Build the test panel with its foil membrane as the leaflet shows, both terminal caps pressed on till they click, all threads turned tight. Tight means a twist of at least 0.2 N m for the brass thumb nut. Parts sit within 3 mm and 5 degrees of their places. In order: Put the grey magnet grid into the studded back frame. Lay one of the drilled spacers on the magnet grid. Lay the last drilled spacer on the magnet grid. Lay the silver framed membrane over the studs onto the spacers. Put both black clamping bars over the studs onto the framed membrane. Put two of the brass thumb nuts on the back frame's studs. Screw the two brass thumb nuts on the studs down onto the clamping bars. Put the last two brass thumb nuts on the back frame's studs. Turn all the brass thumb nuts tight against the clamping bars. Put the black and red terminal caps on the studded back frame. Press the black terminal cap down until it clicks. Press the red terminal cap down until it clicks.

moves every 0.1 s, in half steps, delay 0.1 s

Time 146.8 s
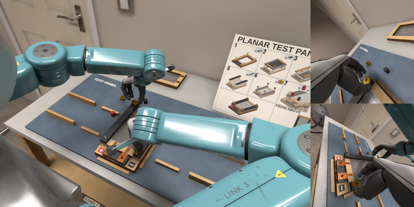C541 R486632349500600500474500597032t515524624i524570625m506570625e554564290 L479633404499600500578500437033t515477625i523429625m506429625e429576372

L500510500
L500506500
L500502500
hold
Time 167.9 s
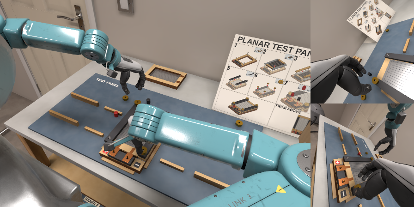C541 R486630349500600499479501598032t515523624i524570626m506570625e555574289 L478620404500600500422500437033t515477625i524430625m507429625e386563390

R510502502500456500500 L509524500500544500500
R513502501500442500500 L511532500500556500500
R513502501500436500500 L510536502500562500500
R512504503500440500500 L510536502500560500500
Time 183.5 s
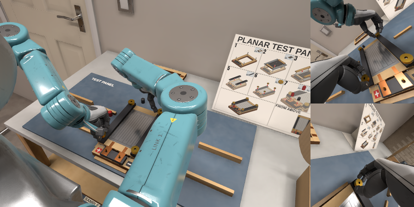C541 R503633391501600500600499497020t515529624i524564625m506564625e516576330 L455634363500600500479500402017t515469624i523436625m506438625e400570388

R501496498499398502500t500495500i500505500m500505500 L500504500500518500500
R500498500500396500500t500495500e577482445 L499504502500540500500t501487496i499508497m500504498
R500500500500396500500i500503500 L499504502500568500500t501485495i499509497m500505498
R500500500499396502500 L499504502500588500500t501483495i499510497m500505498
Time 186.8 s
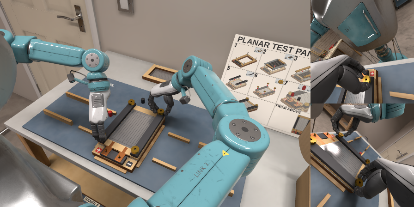C541 R503635391500600500413500549023t515526624i524564625m506564625e540583312 L455632363499600501465499594022t514471624i524433625m507435625e378574391

R501500498500576500500t502514497i499494498m500494498 L500498500499402497500i500497500
R498500499502578501500t502511498i499495499m500496499 L501498498499412497500e449452491
R498500499501570503500t502511497i499494498 L499498497498424499500
R498500499499564502500 L500498500500430500500e488438488
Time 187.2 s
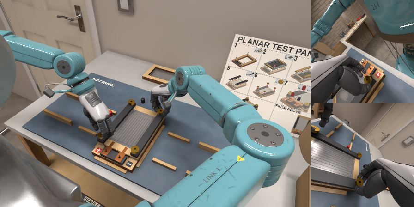C541 R504636391501600500448500585018t514529624i524562625m506561624e546577306 L455631363500600501415499552032t515476624i524430625m507430625e368564389

R498500499499562502500t503513497i499493498m500495498 L500500500500432500500e499444488
R498498499500560500500t503512497e496492505 L499500497498434499500
R498498499500560500500 L499500497498436499500
R496500500500566500500 L500500500500430500500
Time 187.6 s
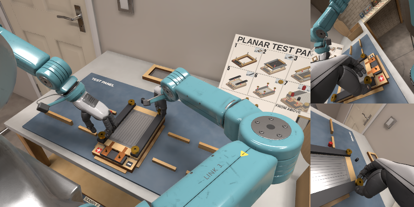C541 R504636391500600500488500599017t513530624i524562625m506561625e546574306 L455631363499600500400499507032t515476624i524430625m507429625e368558388

R496500500498580499500 L502498501500414500500e533522510
R496500500500590500500e460498546 L502498501501402498500
R496500500500596500500 L502500501501396498500
R496500500500598500500 L502498501501394498500e606508499
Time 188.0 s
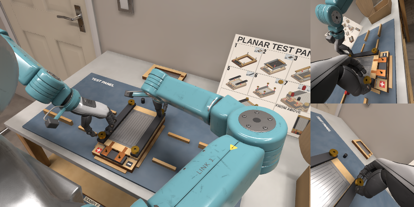C541 R504635391500600500544500590017t513530624i524562625m506561625e539574314 L455631363499600500415499448032t515476624i524430625m507429625e379561390

R496500500498598499500 L500506500500398500500
R497500503498598499500t505512497m500494498e424508558 L502512501500410500500e601514486
R495500502498600499500 L500522500502432501500
R495498502500600500500 L500524500502456501500
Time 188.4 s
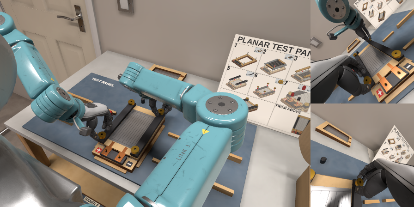C541 R504636391500600500591500540017t513529624i524562625m506561625e524577326 L456633363500600500467500406032t515476624i524430625m507429625e398565388

R495500502498598499500e414514540 L499516502500480500500
R495500502498584499500 L499506502
R495500502498548499500
R497500501
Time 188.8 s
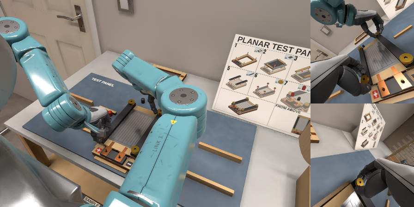C541 R503635391500600500598500479017t513530624i524562625m506562625e510579332 L455635363500600500480500402032t515476624i524430625m507429625e401567387

R497500501
R497500501500502500500
hold
hold
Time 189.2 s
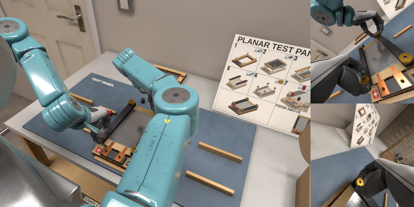C541 R503635391501600500597499476017t514530624i524562625m506562625e510580332 L456635363500600500480500402032t515476624i524430625m507429625e401567387

R497500501499498502500t505510498i499494499m500495498 L499500502500502500500t500498500i500501500m500502500
R497496503499492502500t502504499i500497499m500498499e503488499 L499500502500504500500t500495500i500507500m500505500
R498486504497470501500t500499500i500500499m500501500e521466492 L499500502500506500500t500495500i500510500m500505500
R499478502497444501500i500501500m500501500e542456484 L499500502500512500500t500495500i500505500m500505500
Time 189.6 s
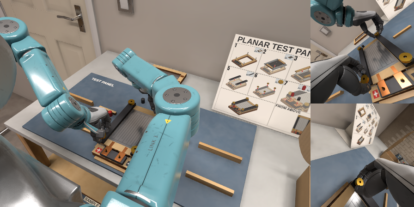C541 R503635391501600501598499481018t514529624i524563626m506563625e512577331 L456635363500600500478500403025t515473624i524434625m507433625e400566387

R500478500497420501500t500498500i500502500m500501500e567460468 L499500502500522500500t500496500i500504500m500505500
R499484497499404502500t500498500i500502500m500501500 L500500500500536500500t500499500i499502500m500501500
R499494497499398502500t500494500i500506500m500506500 L500500500500562500500t500495499i499504499m500501499
R501498498499396502500t501496500m500506500 L499500502500584500500t500491497i499505498m500503498e408484514
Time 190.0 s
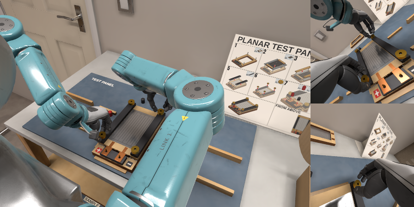C541 R503631391500600500592500539023t514527624i524565625m506565625e527570323 L456635363500600500458500409020t516472625i524437626m507436626e393565389

R500500500500396500500t501497500 L497500501500596500500
R500500500500396500500 L497500501500598500500t499490497i499505499m500504499e402482500
R500500500500398500500 L497500501500600500500t499490497i499506498m499504498
R502500501500400500500 L497500501500596500500t499490497m499505498
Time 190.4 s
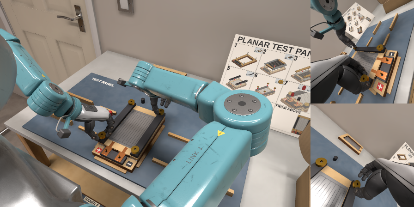C541 R503631391500600500549500587031t515524624i524570625m506570625e538570314 L455636363500600500415500448018t517470624i524438625m507437625e378562390

R502502501499420502500 L499500502498578499500i499507498
R501500503499440502500e515508485 L499498502498558499500e497456488
R499500502499450502500 L499498502498546499500e519438482
R502500501500454500500 L499500502499544502500e527444484
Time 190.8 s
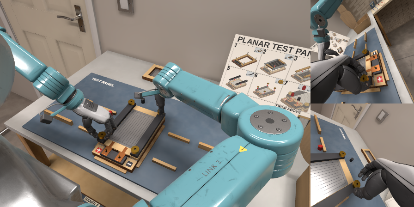C541 R503631391500600500487500599032t515523624i524570625m506570625e546572306 L455636363500600500400500507017t516469624i524438625m506436625e372552387

R502498501502454501500 L500498504502544501500e513484495
R500500500500452500500 L500498504500544500500e488538512
R499502502500452500500e499512502 L501500503500544500500e478572521
R499502502500452500500e493526510 L501498503498546499500t498490497e482584520
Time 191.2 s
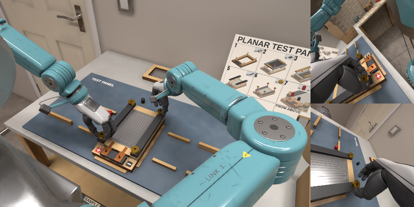C541 R503631391500600500455500589032t515523624i524570625m506570625e546574306 L455636363500600501407500537017t516469624i524438625m506437625e371557388

R502504501498444499500 L501498503499554502500e493580516
R502506501498426499500 L501500503499572502500
R499512502500418500500 L502500501499590502500
R499522502502432501500 L502498501500598500500e570538505
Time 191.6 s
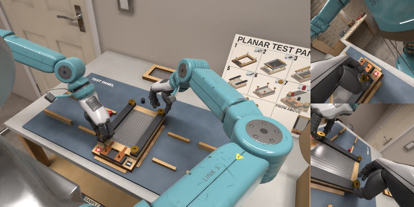C541 R504632391500600499425501567032t515523624i524570625m506570625e543580309 L455636363500600501427499568017t516469624i524438625m506437625e372568390

R500524500503456499500 L502498501500600500500
R501516498501480498500 L503498499499600502500e590514494
L503498499499586502500
L503498499499550502500
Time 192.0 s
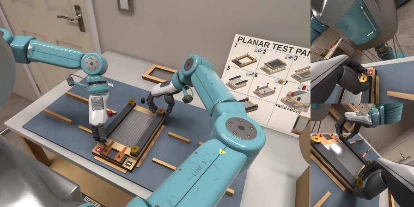C541 R503636391500600500407500537032t515523624i524570625m506570625e537585316 L455636363500600500496500600017t516470624i524438625m506437625e391575390

hold
Lt497490497
hold
Rt500501500i500498500m500498500 Lt498492498i499505498m500504499
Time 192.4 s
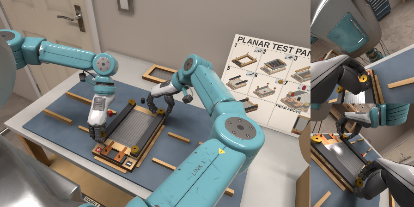C541 R503636391500600500407500537032t515523624i524570625m506570625e537584316 L455636363500600500510500599017t515470624i524439625m506437625e393576390

R502500501500502500500t500507500i500495500m500495500 L500498500500498500500t500497499i500502499m500502499
R502500501500504500500t500510500i500495500m500495500 L502496501500496500500t501500500i500499500m500499500
R502500501500508500500t500504500i500495500m500495500 L502488501500476500500t501501500i500499500m500499500
R500500500500510500500t500498500i500495500m500495500 L502478501500450500500t500502500i500498500m500498500e454480506
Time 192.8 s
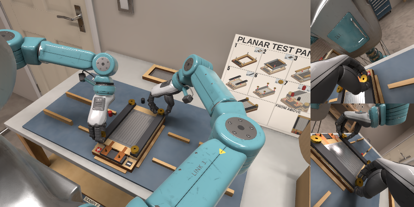C541 R504636391500600500408500539021t515529625i524565625m506565625e538584315 L455635363500600500507500600020t516471624i524437625m506435625e391575390

R498500499500520500500t500502499i500499499m500499499 L497478501500424500500t500502500i500498500m500498500e431476507
R500500500500532500500t501509498i499498499m500498499 L497484501500406500500t500504500i500496500m500496500e415472504
R503500499500554500500t502514497i499497499m500497498 L498494499500400500500i499494500m500496500e418468498
R501498498500574500500t502514497i499495499m500496498 L501496498500400500500t500503500
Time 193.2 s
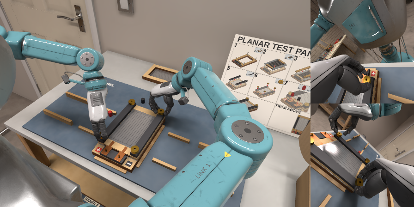C541 R504636391500600499414501551020t515529624i524564625m506563625e540584312 L455632364500600501460499592025t516473624i525435625m506433625e380571391

R498498499502576501500i499493498m500496498 L501498498499412497500e450452489
R497500501501566503500m500495499 L501498498499426497500i500499500e473438486
R497500501501560503500 L500500500498436499500
R498498499500556500500e501484498 L500500500498440499500
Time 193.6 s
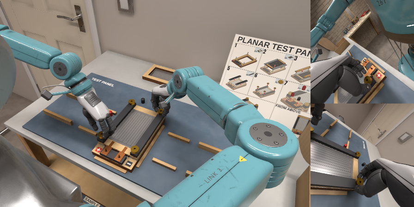C541 R504636391500600500454500589017t514531624i524563625m506562625e546576306 L455631364500600501411499545031t516476624i524430625m506430625e369557388

R498498499500554500500 L498500499498442499500e500466489
R499500502499554502500 L499498497500442500500
R499500502499554502500 L500500500500442500500
R497500501500562500500 L502500501500434500500
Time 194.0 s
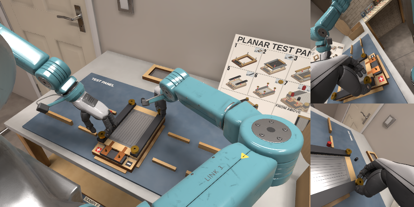C541 R504636391500600500486500599017t513531624i524563625m506562625e546575306 L455631363499600500401499511031t516476624i524430625m506430625e369553387

R497500501498576499500t504513496 L501500503500418500500
R497500501498588499500e461496544 L502498501501402498500e558524513
R499500502500596500500 L502498501501396498500
R499500502500600500500 L502500501501396498500e606506497
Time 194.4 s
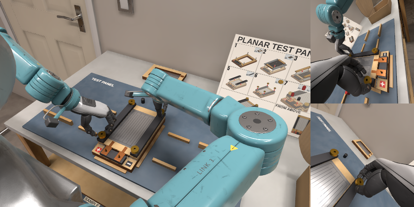C541 R504636391500600500544500590017t513531624i524563625m506562625e539575314 L455631363499600500415500448031t516476624i524430625m506430625e379559389

R499500502500600500500 L502506501500398500500
R499500502498600499500e425508556 L502512501500408500500e602514487
R499500502498600499500t505513497 L500522500500432500500e576520486
R497500501498598499500 L498524499502458501500
